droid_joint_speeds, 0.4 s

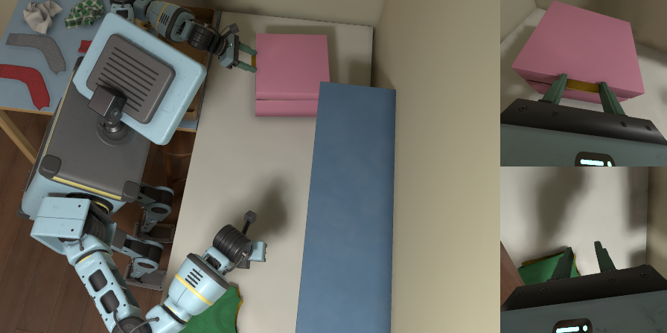R joints 130 54 -86 110 95 -85 -34, 517 -228 994, 21 17 -96, 98 0 21, 40. L joints 139 113 -112 141 44 -52 48, 425 467 940, 80 10 -59, 12 -99 -1, 60. Torso joints 365. Base. Camera 578 -639 2399, -7 43 -90, 99 13 -1

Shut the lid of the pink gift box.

[0.00, 0.00, 0.00, 0.00, 0.00, 0.00, 0.00, 0.63, -0.02, 0.01, -0.03, 0.00, -0.04, 0.03, 0.01, 0.47, 0.000, 0.000, 0.000, 0.000]
